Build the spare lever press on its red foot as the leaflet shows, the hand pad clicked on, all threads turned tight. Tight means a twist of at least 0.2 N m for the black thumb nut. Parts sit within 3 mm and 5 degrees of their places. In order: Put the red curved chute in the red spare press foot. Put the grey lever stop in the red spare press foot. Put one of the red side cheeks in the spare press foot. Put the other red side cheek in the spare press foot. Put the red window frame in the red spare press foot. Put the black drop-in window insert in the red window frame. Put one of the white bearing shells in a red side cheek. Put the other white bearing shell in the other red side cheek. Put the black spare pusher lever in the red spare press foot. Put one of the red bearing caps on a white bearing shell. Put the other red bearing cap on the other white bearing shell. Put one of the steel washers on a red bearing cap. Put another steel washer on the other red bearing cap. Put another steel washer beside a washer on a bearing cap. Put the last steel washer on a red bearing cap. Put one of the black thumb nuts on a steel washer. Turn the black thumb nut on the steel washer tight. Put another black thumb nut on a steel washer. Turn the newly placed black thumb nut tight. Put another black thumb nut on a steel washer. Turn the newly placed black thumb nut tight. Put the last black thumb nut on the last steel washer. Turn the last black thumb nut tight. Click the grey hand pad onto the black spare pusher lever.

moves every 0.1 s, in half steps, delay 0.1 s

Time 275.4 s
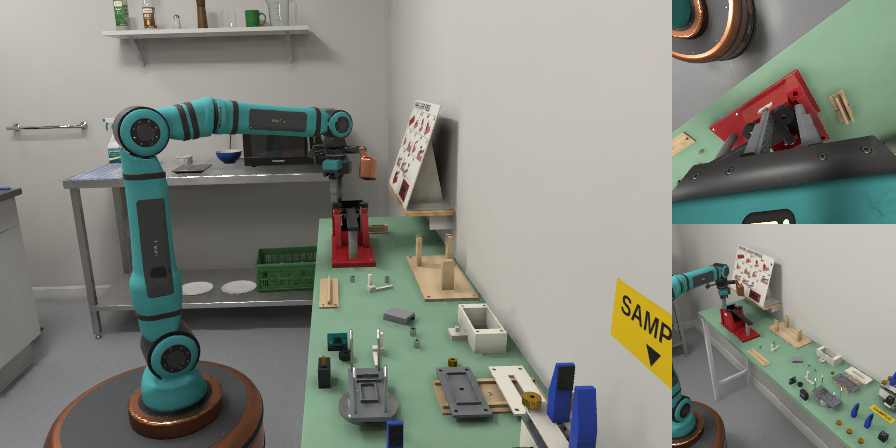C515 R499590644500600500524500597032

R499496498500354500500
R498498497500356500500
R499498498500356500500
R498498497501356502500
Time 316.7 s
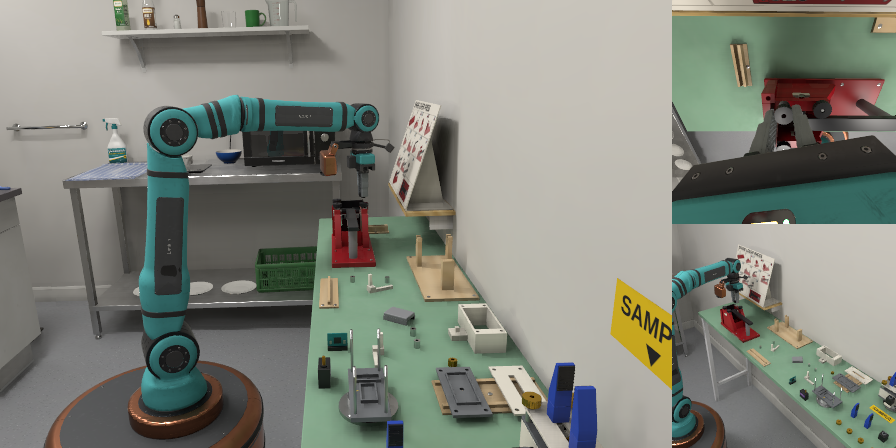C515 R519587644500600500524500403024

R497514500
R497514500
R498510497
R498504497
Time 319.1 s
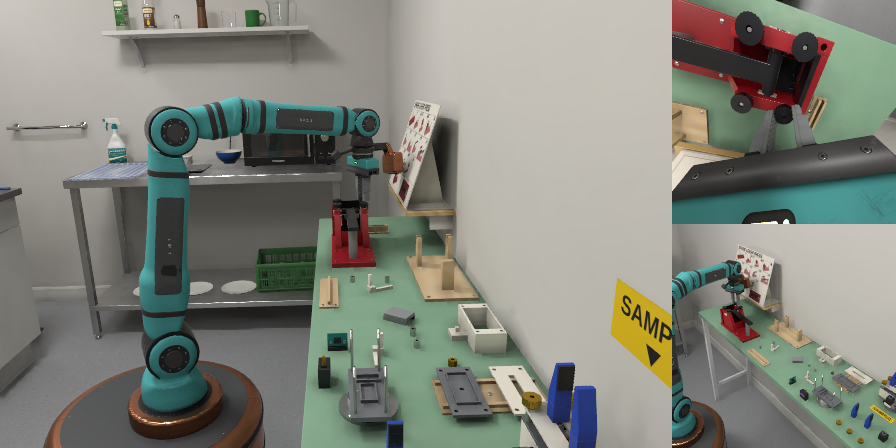C515 R519590644499600500469500595023

R498500497499646498500
R498500497499646498500
R498500497500646500500
R498500497500644500500
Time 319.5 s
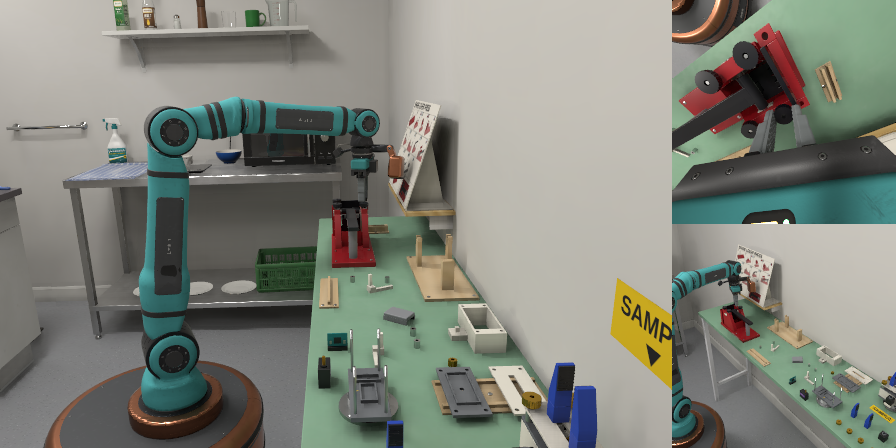C515 R519590644500600500546500589023

R498500497500644500500
R498500497500644500500
R498500497500646500500
R498498497500646500500
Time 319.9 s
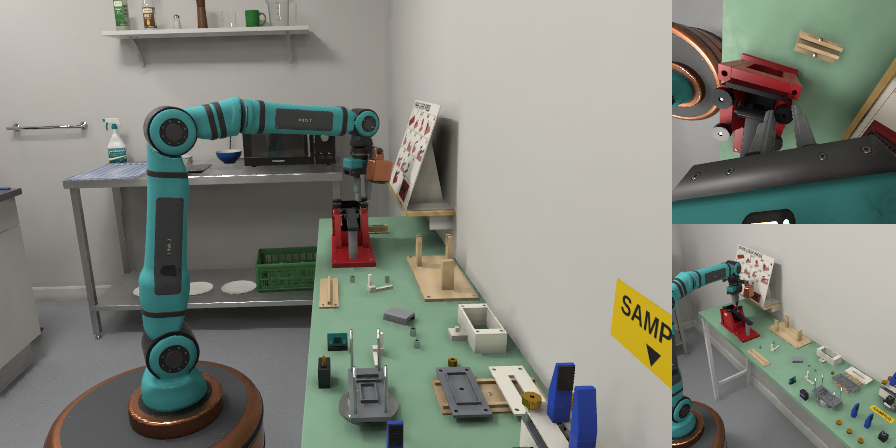C515 R519590643500600500595500531023

R498498497500646500500
R499498498500646500500
R497498500500646500500
R497498500500638500500
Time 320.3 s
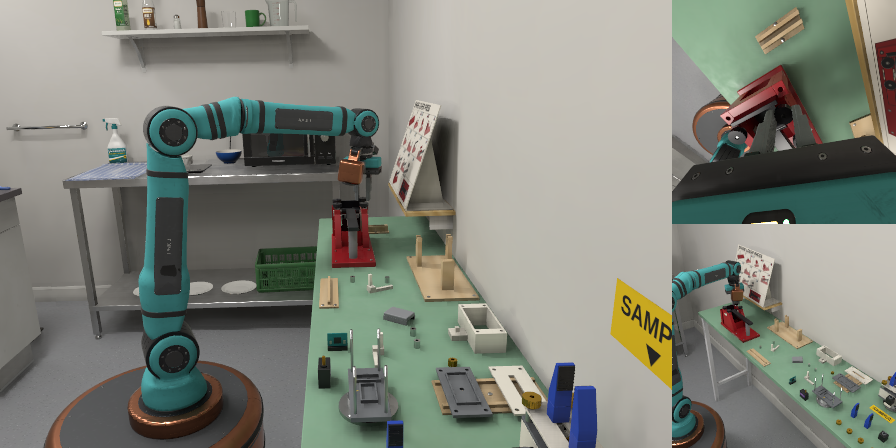C515 R519590643500600500589500454023

R499498498500602500500
hold
hold
hold
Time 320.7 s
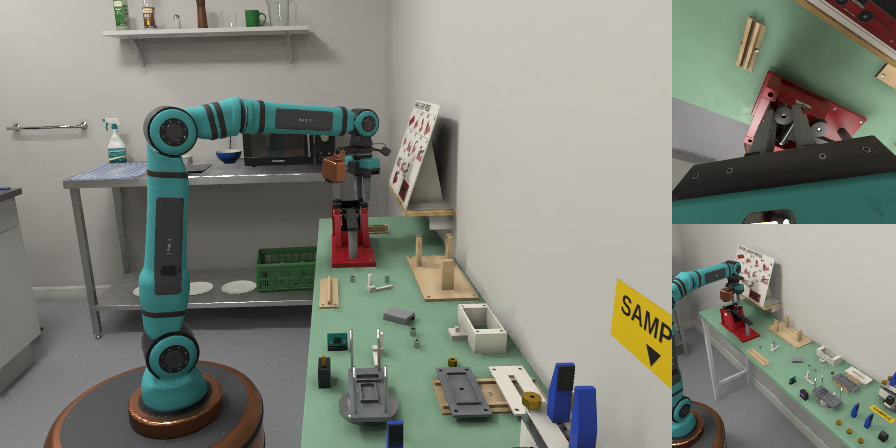C515 R519590644500600500561500421023

hold
R499498498
R499498498500494500510
R499498498500458500509
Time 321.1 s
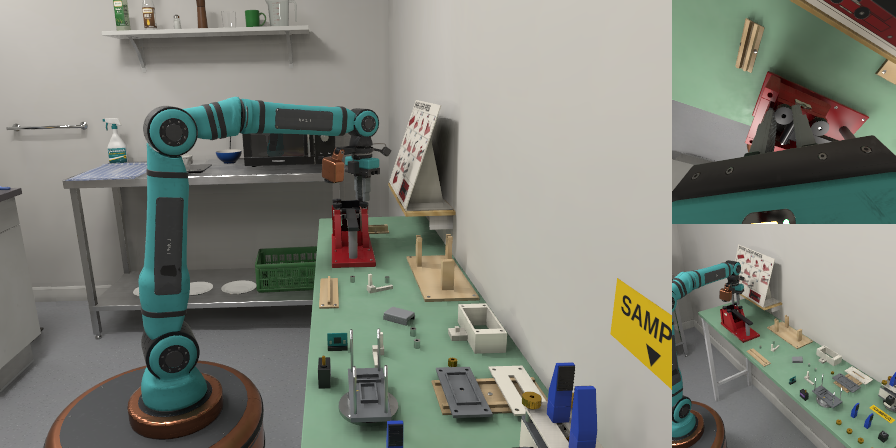C515 R519590644500600500561500420027

R499498498500414500500
R496496498500380500500
R499496498500364500500
R499496498500358500500
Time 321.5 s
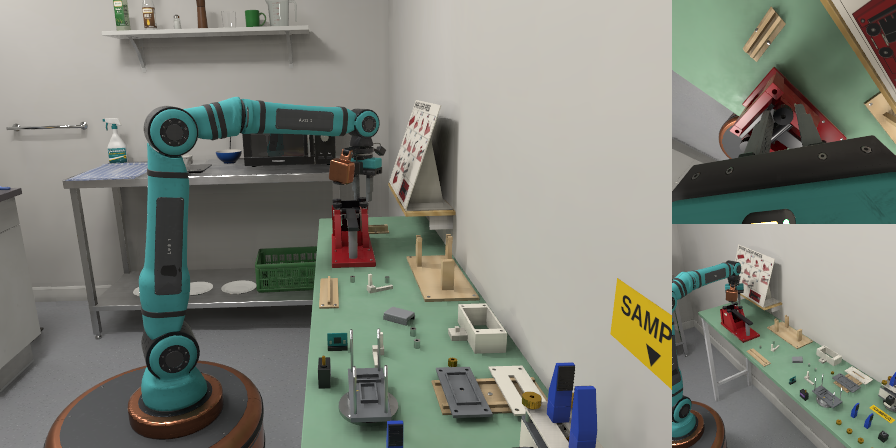C515 R519590643500600500589500454032

R499498498500356500500
R497498500500356500500
R497498500500356500500
R497496500502356499500
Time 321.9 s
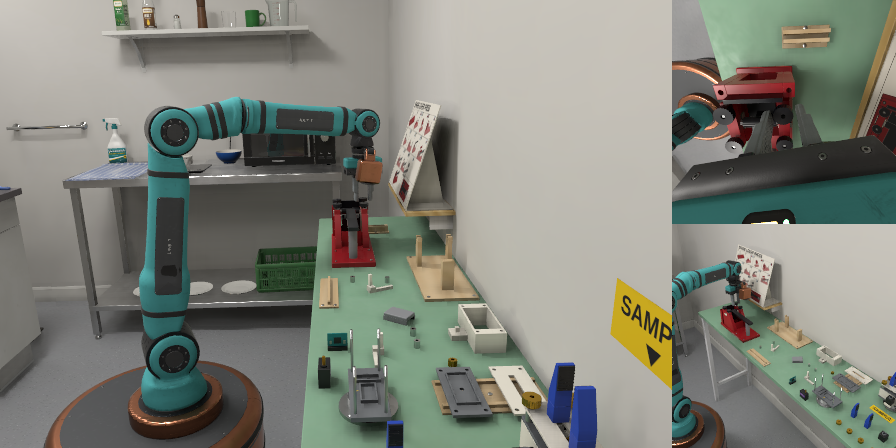C515 R519590644499600500592501539032

R497496500502356499500
R496496498502356499500
R496498498500356500500
R498498497500356500500
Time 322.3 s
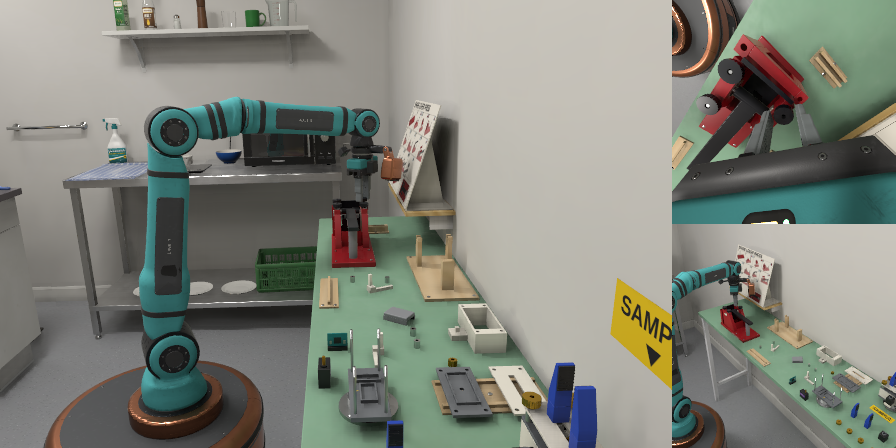C515 R519590644499600500547500588032

R499498498500356500500
R499496498502356499500
R497496500502356499500
R496496498502356499500
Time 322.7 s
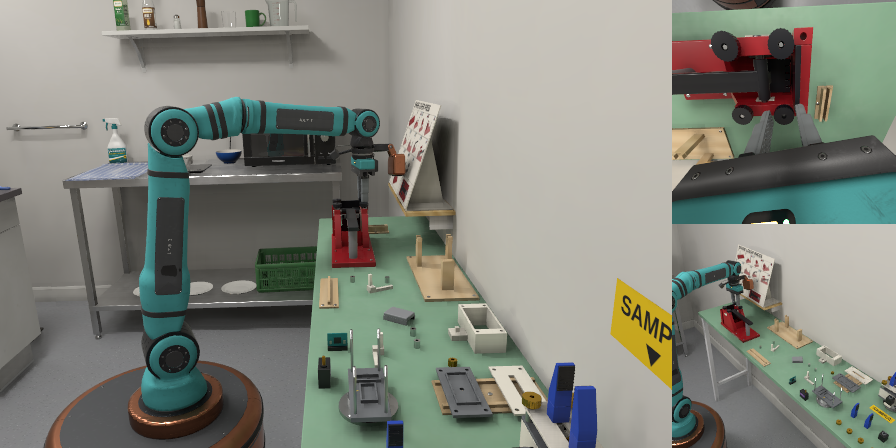C515 R519590644500600500471500596032

R498498497500356500500
R499498498500356500500
R499498498500356500500
R499496498500354500500
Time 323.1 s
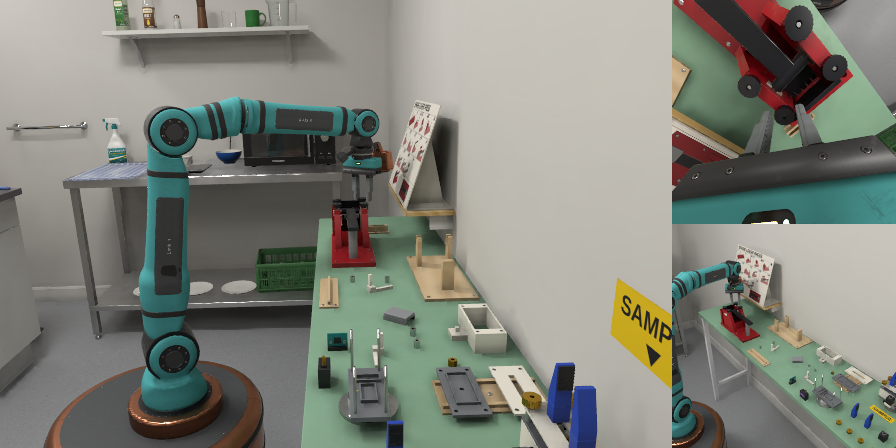C515 R519590644500600500408500538032

R498496497500354500500
R499496498500356500500
R499498498500356500500
R497498500500356500500
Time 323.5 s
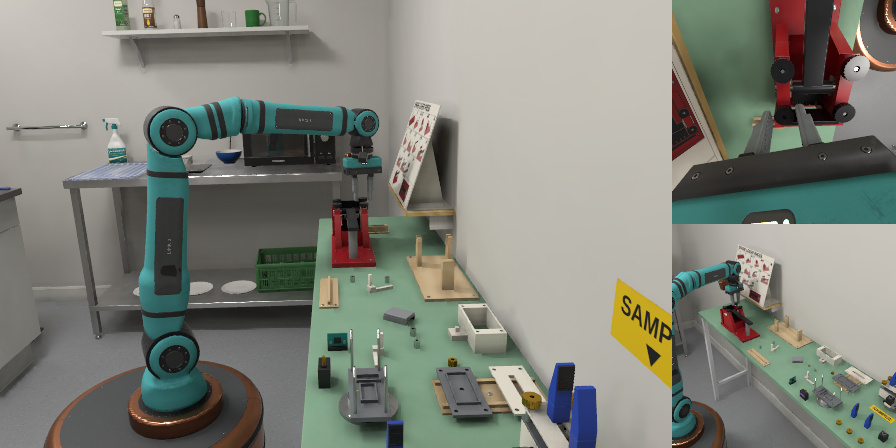C515 R519590644500600500404500470032

R497498500500356500500
R497496500498356501500
R499496498498364501500
R499496498498400501500
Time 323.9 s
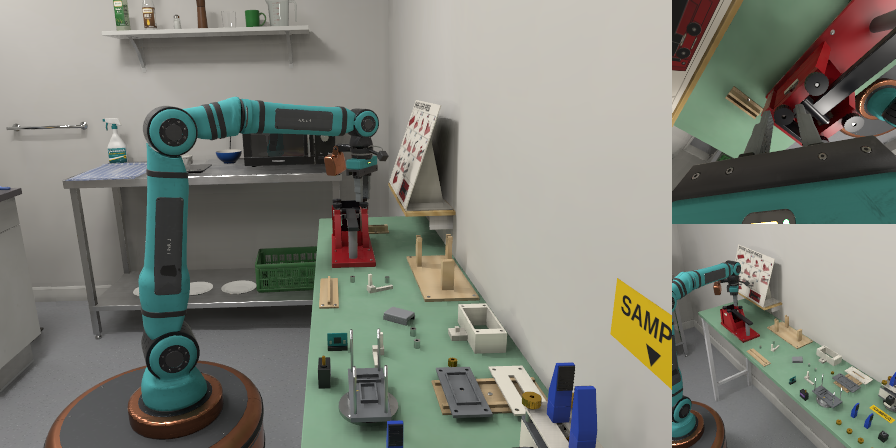C515 R519590644500600500462500408032

R498498497500442500500
hold
R496498498500492500500
hold
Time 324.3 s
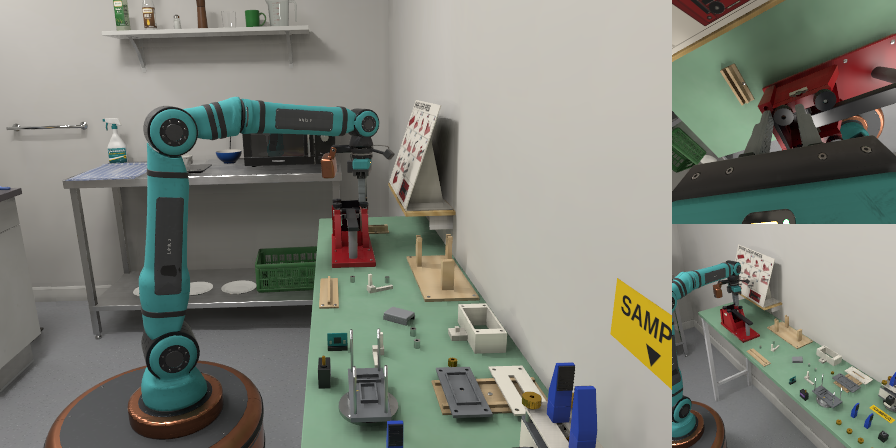C515 R519590643500600500486500401032

hold
R499496498500544500468
R499496498500588500500
R499498498500624500500
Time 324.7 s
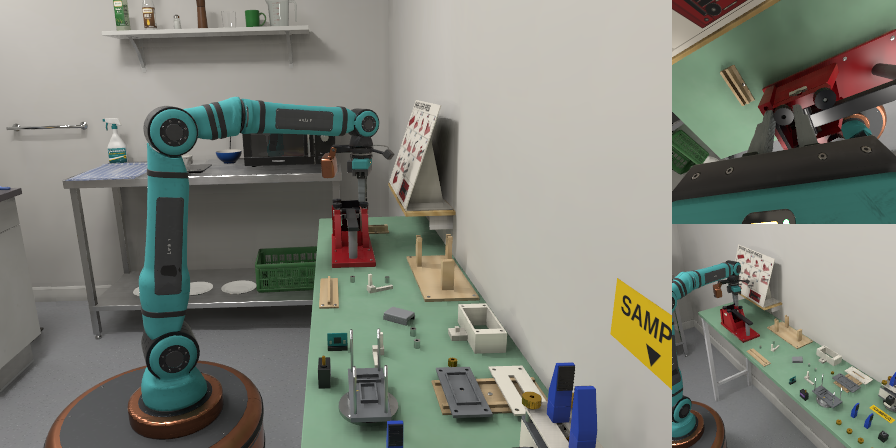C515 R519590644500600500470500405023

R499498498502638499500
R499498498502642499500
R499498498502644499500
R499498498500644500500
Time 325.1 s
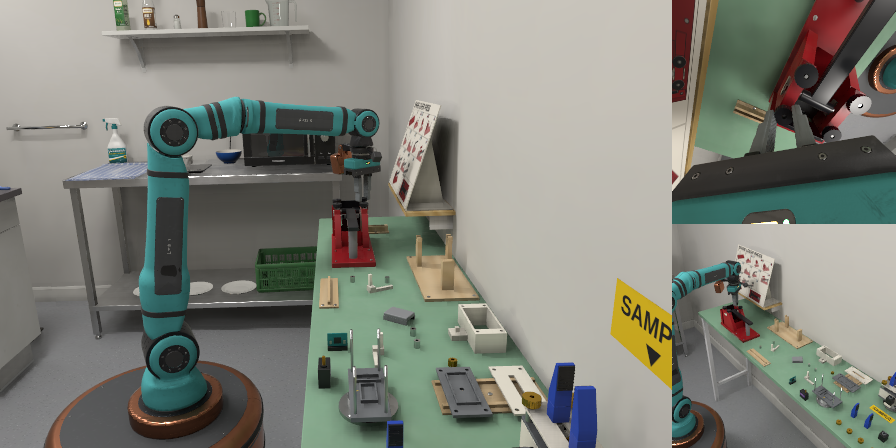C515 R519590644500600500412500452023

R499498498502644499500
R499498498502644499500
R499498498499646498500
R499498498500646500500
